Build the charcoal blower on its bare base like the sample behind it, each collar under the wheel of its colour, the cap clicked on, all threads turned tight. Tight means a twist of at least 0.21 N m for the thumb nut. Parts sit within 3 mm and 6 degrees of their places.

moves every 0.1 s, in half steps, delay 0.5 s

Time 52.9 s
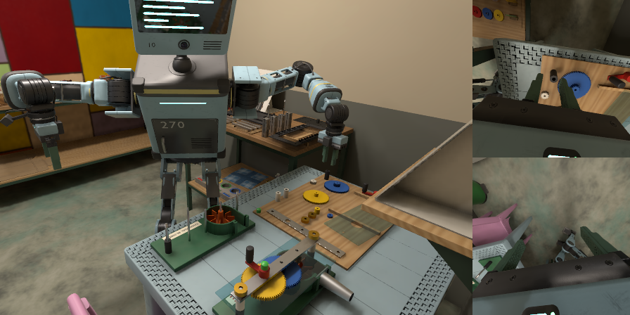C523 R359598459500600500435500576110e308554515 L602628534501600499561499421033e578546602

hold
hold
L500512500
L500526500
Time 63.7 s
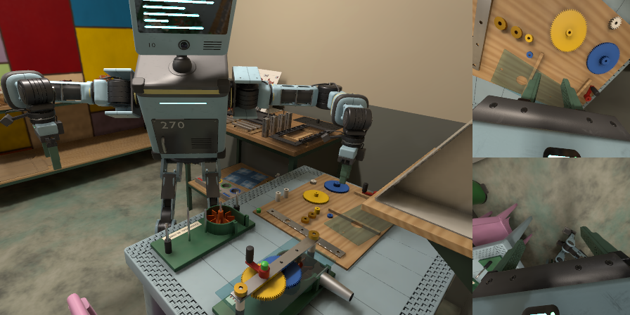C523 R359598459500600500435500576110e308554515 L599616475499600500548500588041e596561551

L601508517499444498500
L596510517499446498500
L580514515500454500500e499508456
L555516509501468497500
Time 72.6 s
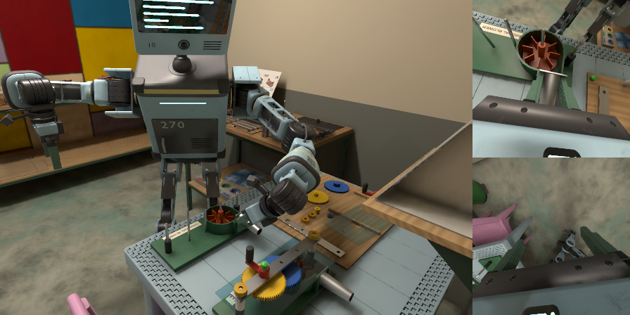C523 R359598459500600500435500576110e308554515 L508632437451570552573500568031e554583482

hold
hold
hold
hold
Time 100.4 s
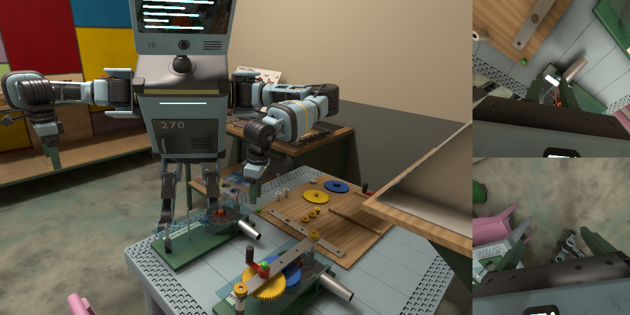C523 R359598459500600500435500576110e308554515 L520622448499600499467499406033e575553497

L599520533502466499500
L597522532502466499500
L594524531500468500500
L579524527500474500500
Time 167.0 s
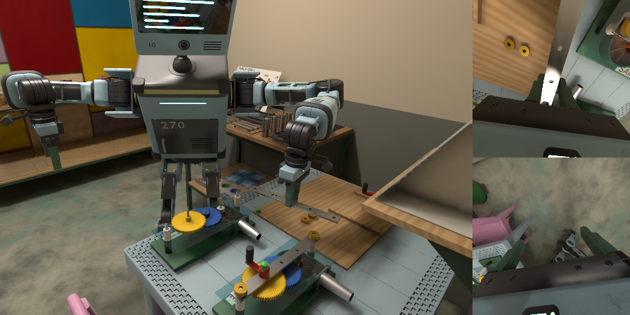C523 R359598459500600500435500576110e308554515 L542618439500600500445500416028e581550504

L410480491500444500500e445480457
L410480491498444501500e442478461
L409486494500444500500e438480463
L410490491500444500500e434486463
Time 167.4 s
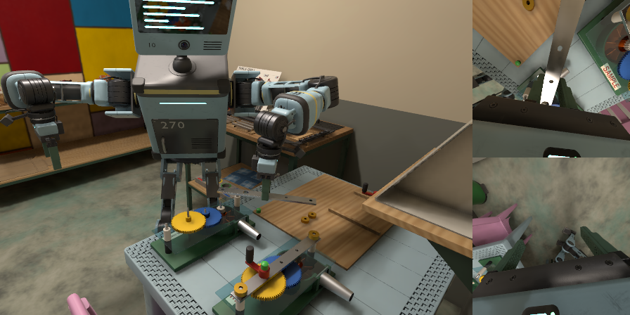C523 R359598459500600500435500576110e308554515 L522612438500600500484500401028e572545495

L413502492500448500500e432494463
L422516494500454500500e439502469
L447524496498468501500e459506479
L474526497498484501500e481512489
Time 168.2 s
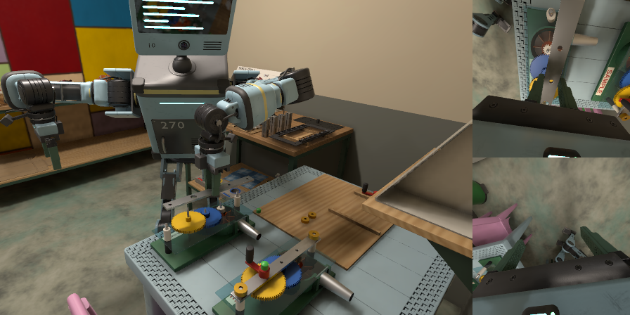C523 R359598459500600500435500576110e308555515 L483608435500600500562500421028e545539478

hold
hold
L501502502501498502500
L502508504
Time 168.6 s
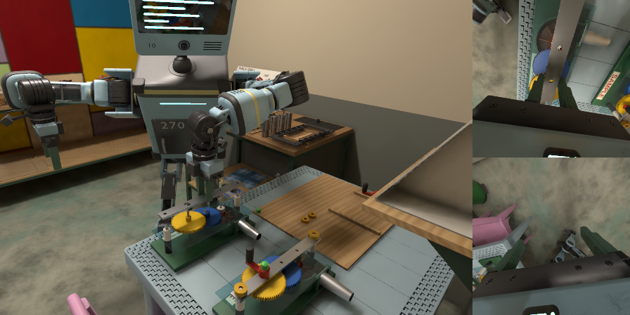C523 R359598459500600500435500576110e308555515 L480612434500600499567500426028e542541476

L502518504502498499500
L501524502
L498528501
L500528500
L500526500
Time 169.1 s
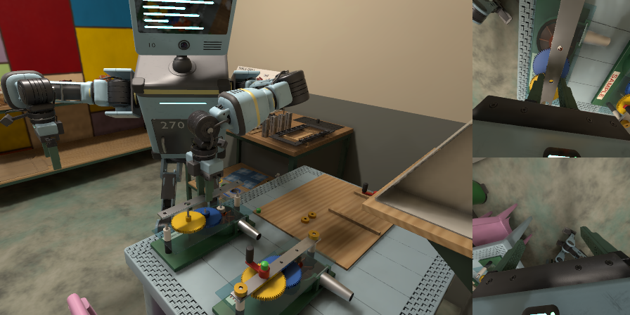C523 R359598459500600500435500576110e308554515 L480612434499600500568500426028e543540476

L500522500
L500514500
L500508500
hold
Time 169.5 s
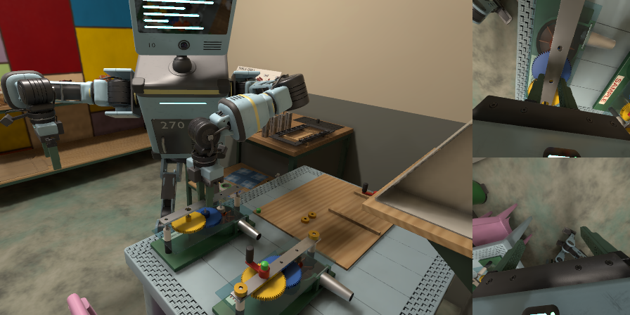C523 R359598459500600500435500576110e308554515 L480618435500600500568501427028e542543475

hold
hold
L500500500500500500514
L501496502
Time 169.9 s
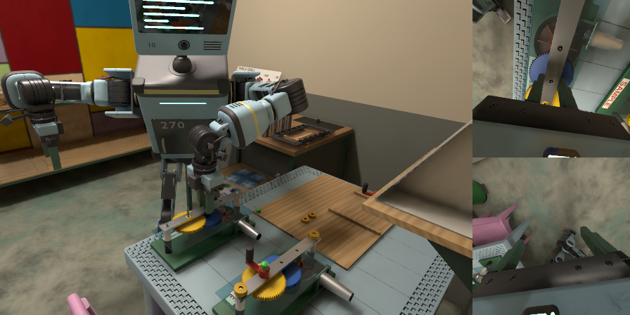C523 R359598459500600500435500576110e308554515 L480623435500600500568501427028e542546474

L505486502
L517474503
L547474511500496500500e541480523
L577480519500492500500e566476537
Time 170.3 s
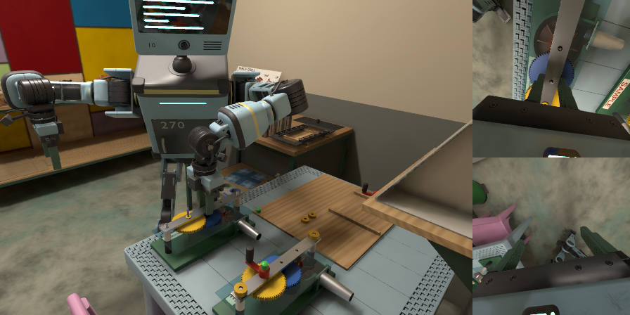C523 R359598459500600500435500576110e308554515 L480623435500600500568500427028e542547474

L597494523500490500500
L603508522500492500500
L604520524502492499500
L601522523502490499500e570510555
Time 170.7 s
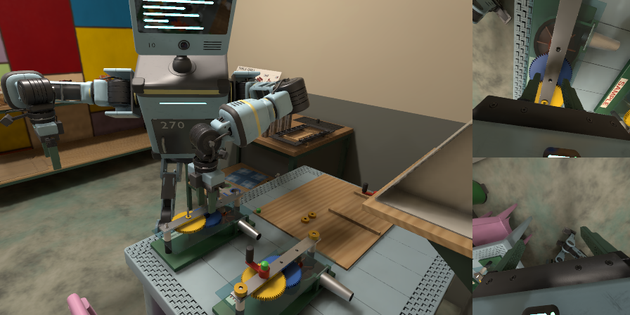C523 R359598459500600500435500576110e308554515 L481620435500600500568500427042e544545475

L601524523500490500500e565510558
L601524523500490500500e561516560
L604524524500490500500e558518563
L601526523500492500500e552518564
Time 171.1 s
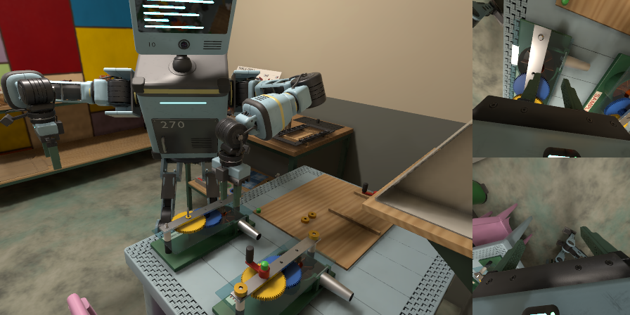C523 R359598459500600500435500576110e308554515 L501619439499600500573500431042e560543485

L601528523501492497500e543516559
L600528524501490497500
L596528521500490500500
L592532521500492500500
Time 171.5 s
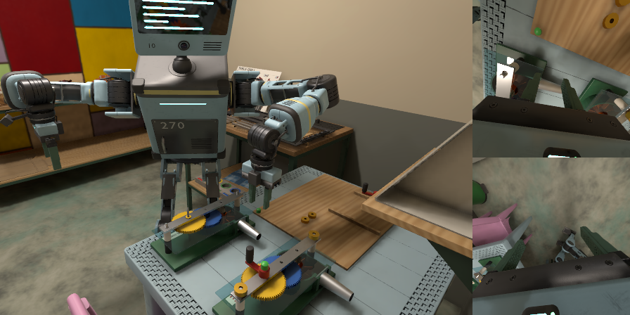C523 R359598459500600500435500576110e308555515 L523624444499600500578501437042e575546497

L566526513499494498500
L537522507
L517512503500498500500
hold
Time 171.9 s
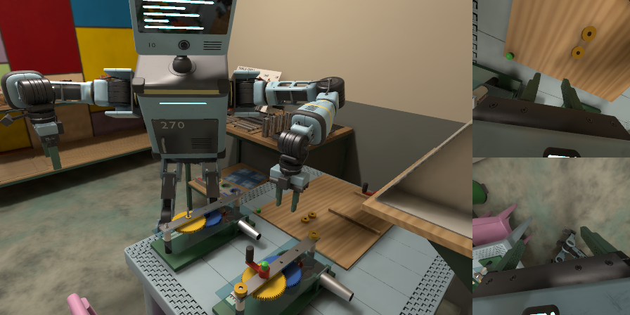C523 R359598459500600500435500576110e308554515 L545630449500600500582500442042e585550511

hold
hold
hold
L499512498
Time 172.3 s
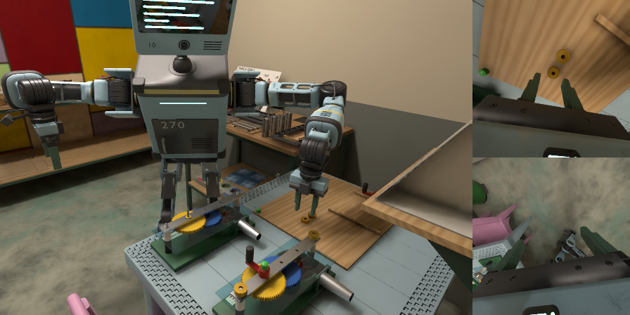C523 R359598459500600500435500576110e308554515 L560636453500600500584500446042e589555519

L499524498499500498500
L500532500
L500534500
L500528500
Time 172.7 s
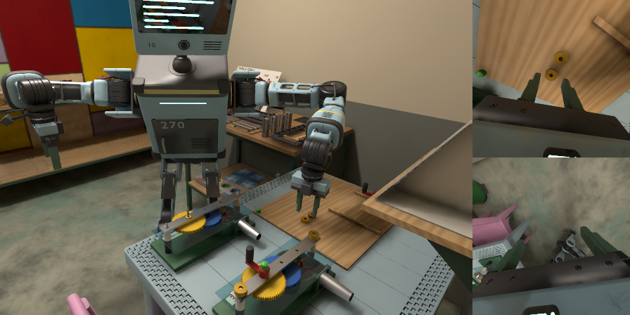C523 R359598459500600500435500576110e308554515 L561636453499600500584500447042e590555519

L499518498
L500508500
hold
hold
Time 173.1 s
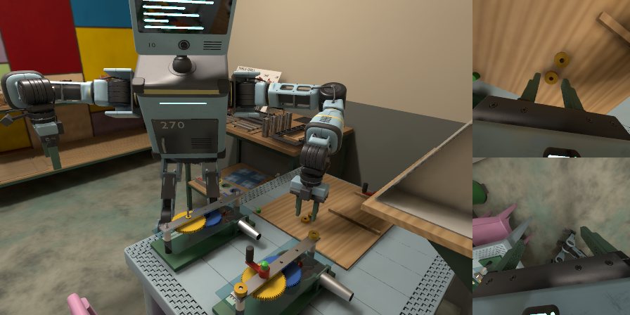C523 R359598459500600500435500576110e308554515 L561641453500600499584499446042e589556518

hold
L500500500500500500477
hold
hold
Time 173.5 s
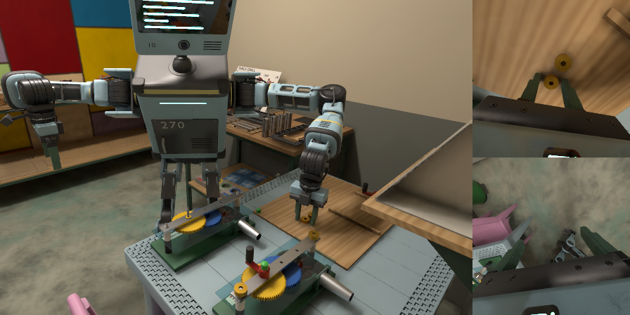C523 R359598459500600500435500576110e308554515 L561645452500600499585499447042e589558517

hold
hold
hold
L497486499500498500490
L491472500500490500500
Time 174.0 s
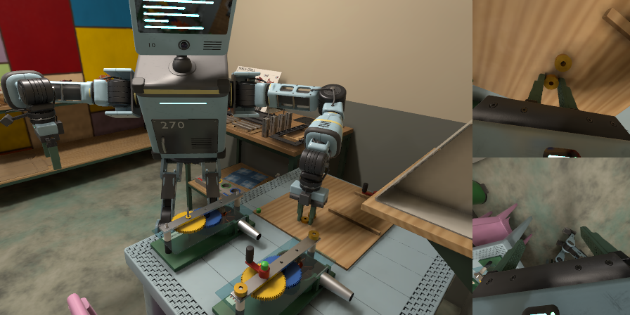C523 R359598459500600500435500576110e308554515 L561645453500600499584499447027e589558517

L471454500500470500500
L451442503500448500500
Re500500500 L435442504502432499500e491474485
L427452505502422499500e487472477
L426460506500418500500e482476471
L425464504501418502500e481478469
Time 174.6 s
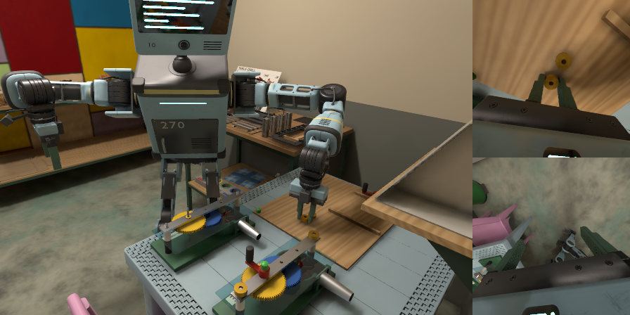C523 R359598459500600500435500576110e308554515 L560642452500600499586499449026e589557517

L427468505501418502500e477482465
L427468504500418500500e478478466
L425472504500418500500e474480464
L425472504500418500500e468478460
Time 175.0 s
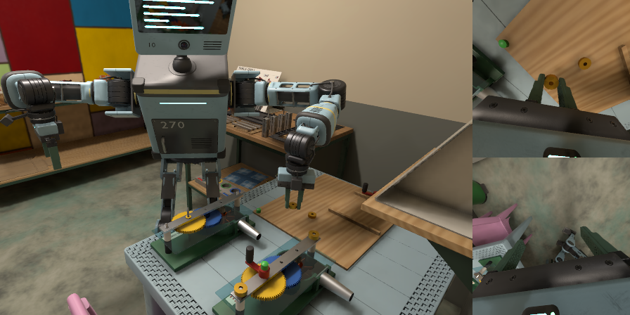C523 R359598459500600500435500576110e308554515 L547630453501600500600499494026e587552515

L427476505500418500500e466478461
L427476504500418500500e464474462
L429480505498422501500e462480462
L435488504498428501500e462480465
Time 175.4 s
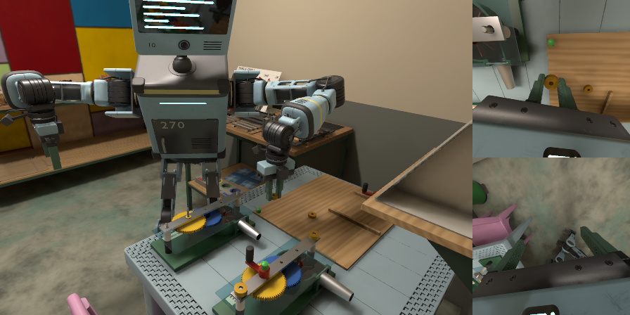C523 R359598459500600500435500576110e308554515 L531623455500600500585500553026e583547507

L453500502501446502500
L471506500500466500500
L487506501500484500500
hold
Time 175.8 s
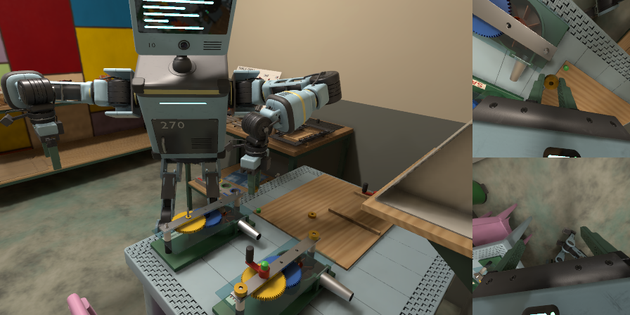C523 R359598459500600500435500576110e308554515 L515617456500600500539500592026e575542499

L500500500
hold
hold
L500504500
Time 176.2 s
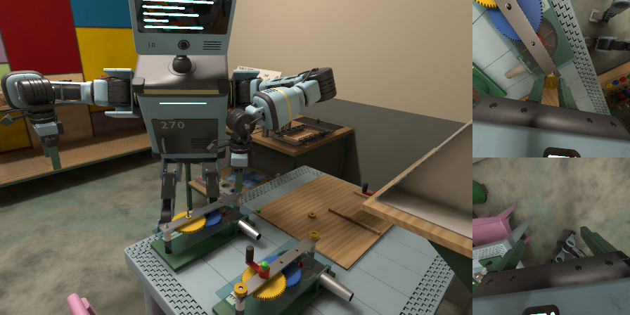C523 R359598459500600500435500576110e308554515 L504617456500600500500500600026e568540492

L500508500
L500510500
L500510500499500503500
L500510500
L501510502500500500500
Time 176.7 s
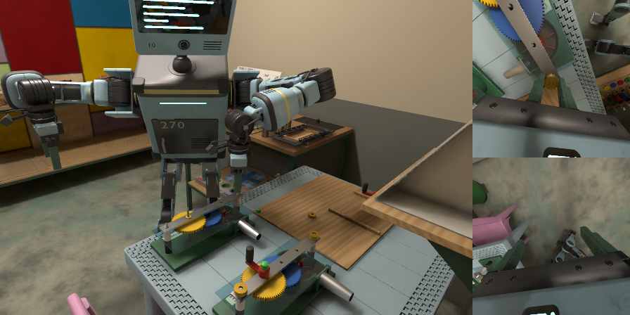C523 R359598459500600500435500576110e308554515 L503617456500600500498500600026e568540492

L500512500
L500510500
hold
hold
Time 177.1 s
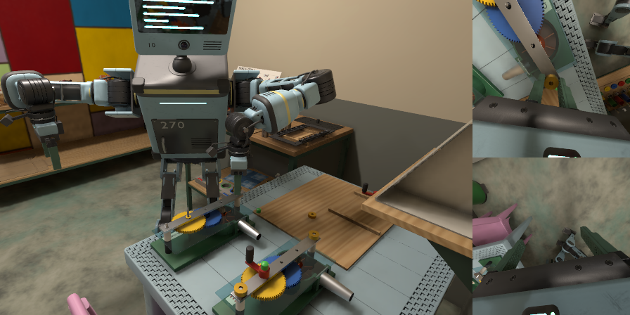C523 R359598459500600500435500576110e308554515 L503619456499600499498501600026e568541492

hold
L500504500500550500500
L500506500500598500500e502506499
L500506500498616501500
L500506500498616501500e503506501
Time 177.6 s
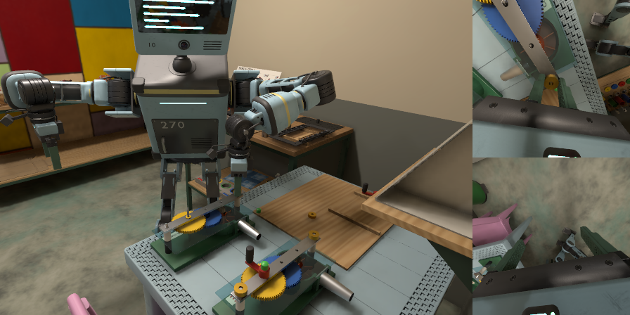C523 R359598459500600500435500576110e308554515 L504621456499600500498500600026e568542492

L500506500500618500500
L500504500500616500500
L500504500500618500500e499506498
L500504500500618500500
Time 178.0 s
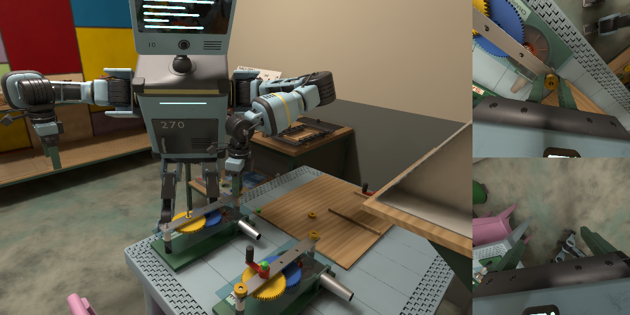C523 R359598459500600500435500576110e308554515 L504621456500600500542501591026e568543492

L500504500498618501500e503508501
L500506500498618501500
L500506500500618500500e499506498
L500504500500618500500
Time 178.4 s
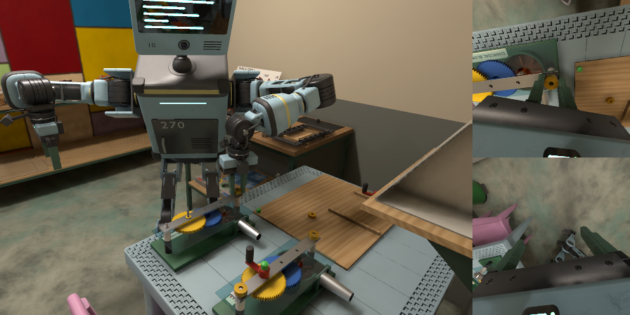C523 R359598459500600500435500576110e308555515 L504621456499600499596501527026e569544492

L500506500500620500500e499506498
L500506500500618500500
L500506500500618500500e499504498
L500506500498618501500
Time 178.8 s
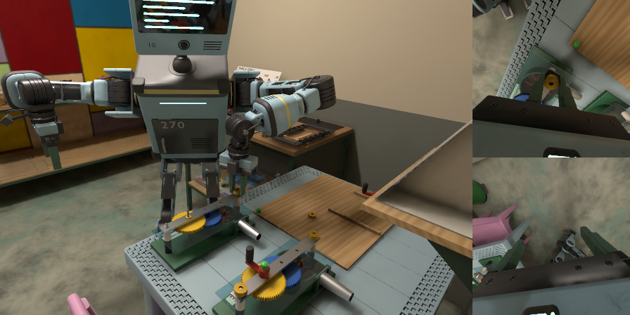C523 R359598459500600500435500576110e308555515 L504621456499600499583500444026e569546492

L500506500498618501500e500504500
L500504500500618500500
L500504500500618500500e499506498
L499504498498618501500
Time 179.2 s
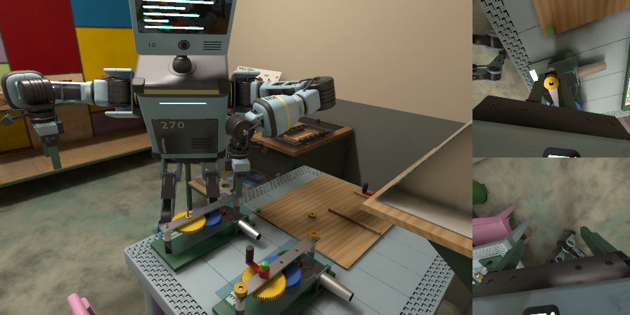C523 R359598459500600500435500576110e308555515 L504621456499600500509500400026e570547492

L499504498498616501500e500502500
L499504498500616500500
L499504498500618500500
L499504498499618503500e504502503
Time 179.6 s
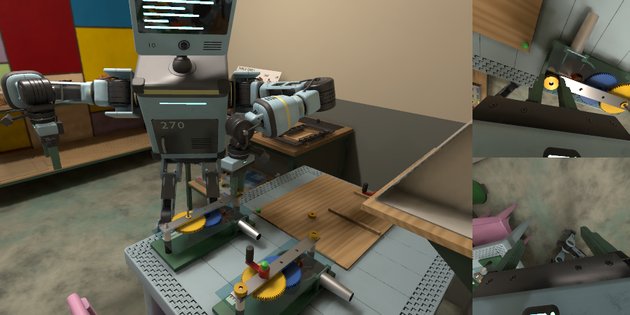C523 R359598459500600500435500576110e308555515 L504621456500600500430499429026e570547492

L499504498499618503500
L499504498498610501500
L499504498500570500500
L499504498500526500500
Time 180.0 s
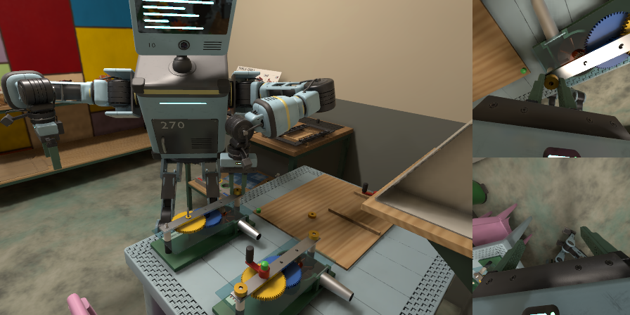C523 R359598459500600500435500576110e308555515 L504621456500600500400500507026e570548492

hold
hold
L500504500500452500510e497494499
L500504500500402500508
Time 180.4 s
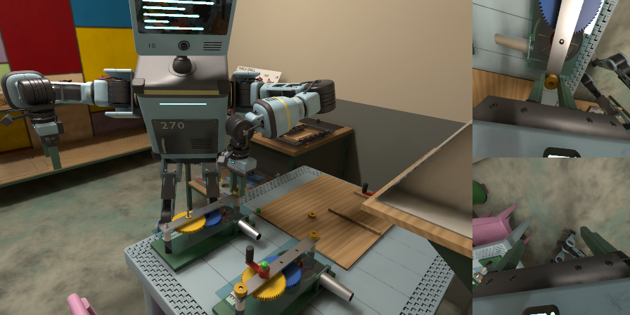C523 R359598459500600500435500576110e308555515 L504621456500600499436500577026e570549492

L499500498500384500500e500498500
L502498499500382500500e501494502
L502498499500382500500
L500498500500382500500e501492502
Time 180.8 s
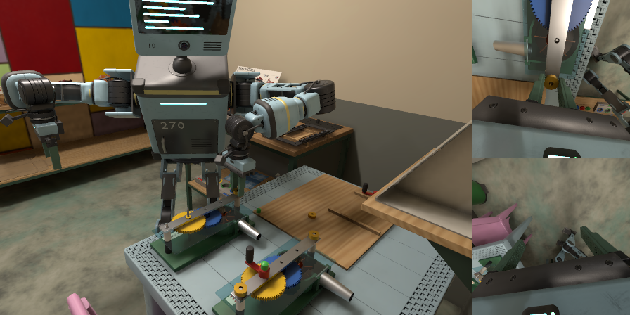C523 R359598459500600500435500576110e308555515 L504621456500600500437500577026e570549492

L500498500500382500500
L498500501502382499500e500492500
L501500502503382501500
L500500500500382500500
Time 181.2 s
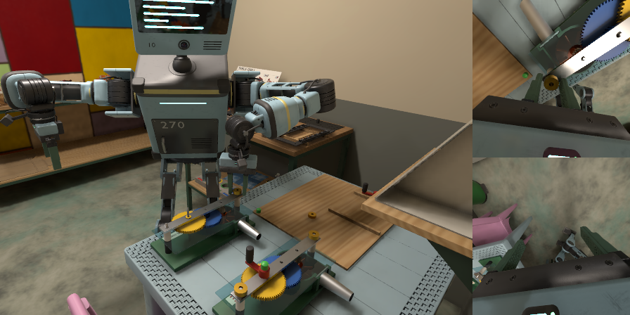C523 R359598459500600500435500576110e308554515 L504621456500600499400500502034e570548492

L500500500500382500500e495494498
L500500500502382499500
L500500500502382499500
L500500500500382500500e497496499
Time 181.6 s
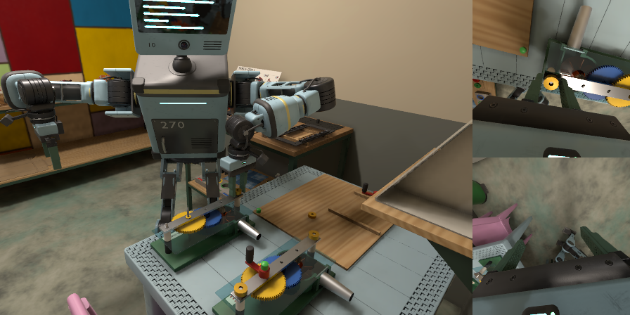C523 R359598459500600500435500576110e308554515 L504621456499600500435499424034e570547492

L500500500500384500500
L498500501500384500500e497494499
L500500500501382502500
L500500500501382502500e498492501
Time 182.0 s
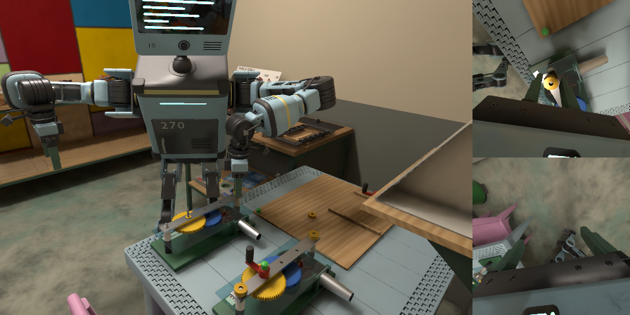C523 R359598459500600500435500576110e308555515 L504621456500600500518500402034e570546492

L500500500502380499500
L500500500502382499500e495490498
L500500500500384500500
L500500500500384500500
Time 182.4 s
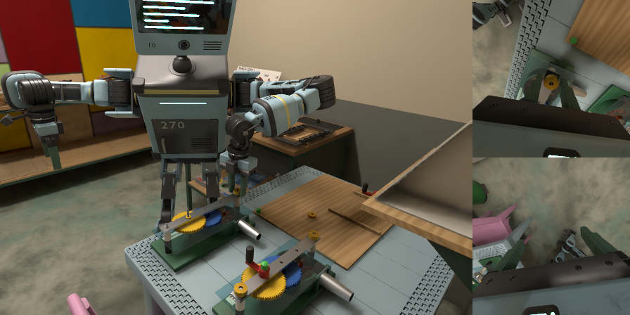C523 R359598459500600500435500576110e308555515 L503621456500600499587500451034e569546492

L500500500500382500500e495492498
L500500500502382499500
L500498500501382502500
L500500500500390500500e501494502
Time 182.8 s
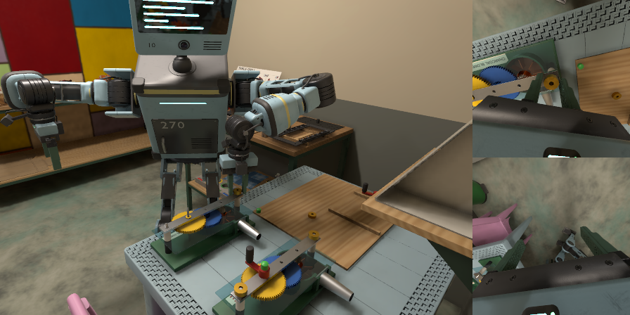C523 R359598459500600500435500576110e308555515 L504621456499600499593501537034e569544492

L500500500500432500500
L499500498500476500500
hold
hold
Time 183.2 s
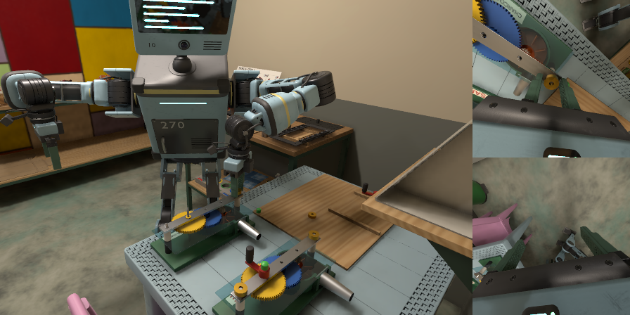C523 R359598459500600500435500576110e308554515 L503621456500600500531500595034e568543491

L501500502500550500483
L501500502500598500500e503504501
L500502500500616500500
L500502500498618501500e500502500
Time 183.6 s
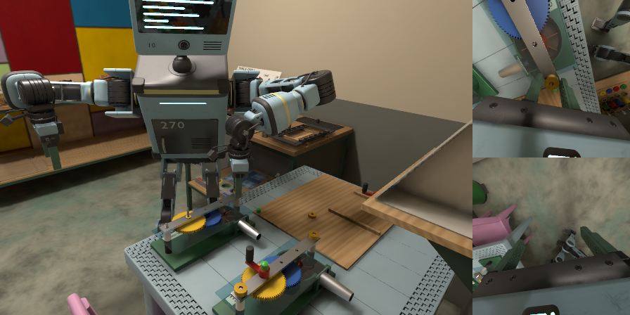C523 R359598459500600500435500576110e308555515 L504621456499600499489501599034e568542492

L500502500498616501500
L500500500500618500500
L500500500498620501500e503508501
L500500500498620501500
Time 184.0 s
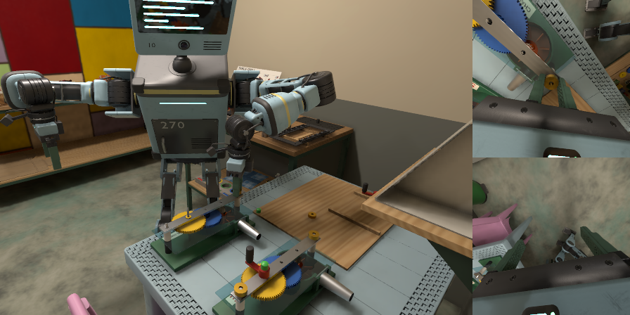C523 R359598459500600500435500576110e308555515 L504621456499600500535500594026e568543492

L500500500498618501500e500504500
L500500500498618501500
L500500500498620501500e500504500
L500500500498618501500
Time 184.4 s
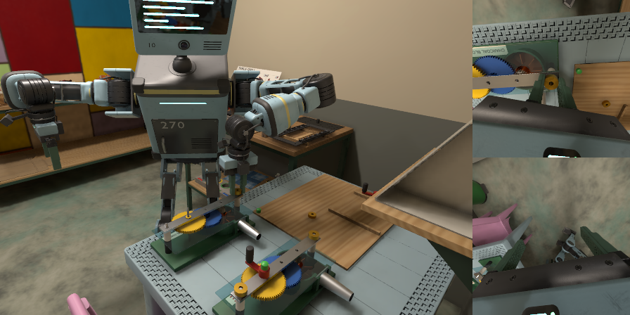C523 R359598459500600500435500576110e308555515 L504621456499600500594501533025e569544492

L500502500498618501500e500504500
L500502500498618501500
L500502500498618501500
L500502500498618501500e500504500
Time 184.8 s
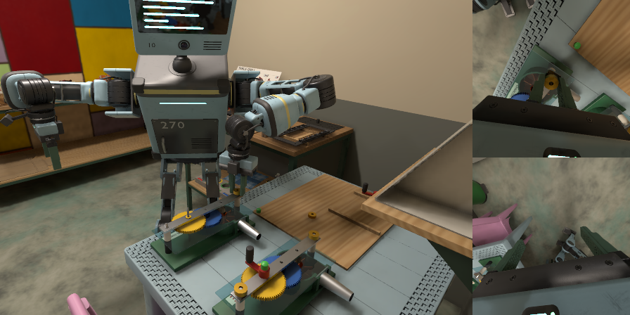C523 R359598459500600500435500576110e308555515 L504621456499600500585500448025e569545492

L500502500498618501500
L499502498498618501500
L499502498498620501500e503506501
L499502498499618503500
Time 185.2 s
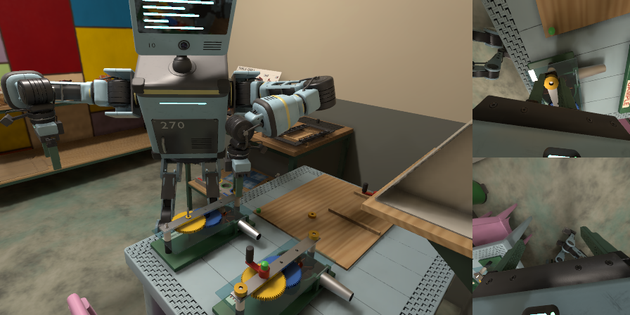C523 R359598459500600500435500576110e308555515 L504621456500600500513500401025e569546492

L499502498499618503500e504500503
L499502498499620503500
L499502498498620501500
L499502498499618503500e506504504
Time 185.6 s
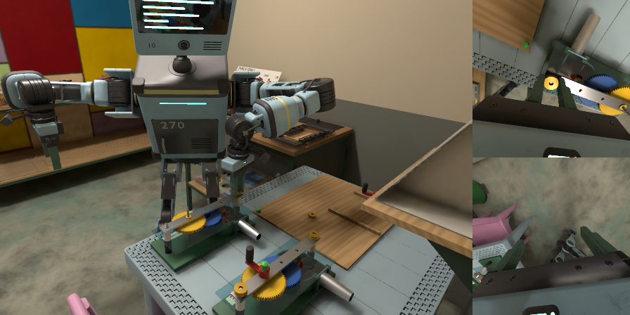C523 R359598459500600500435500576110e308555515 L504621456500600500432500427025e570548492

L499502498499618503500
L499502498499610503500
L499500498499568503500e501502502
L499500498499526503500
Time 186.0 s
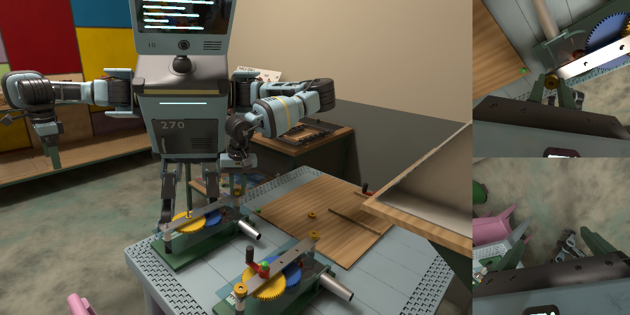C523 R359598459500600500435500576110e308555515 L504621456500600500400500507025e570548492

hold
hold
L499500498500450500510
L499500498500400500509e500500500
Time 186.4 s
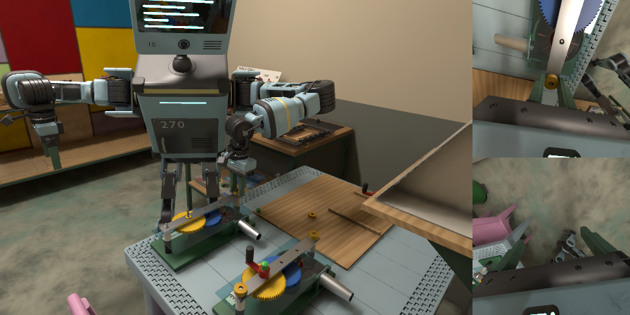C523 R359598459500600500435500576110e308554515 L504621456500600500437500577025e570549492

L500502500500382500500
L501500502500382500500e501496502
L501500502500382500500
L500500500500382500500e497494499
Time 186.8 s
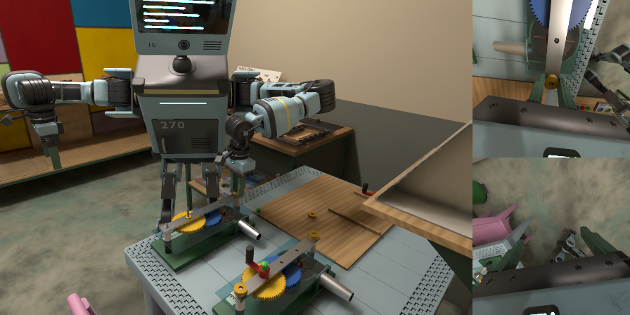C523 R359598459500600500435500576110e308555515 L504621456500600500437500578027e570549492

L500500500501382502500
L500500500500382500500e501492502
L500502500502382499500
L500498500502382499500e497492499
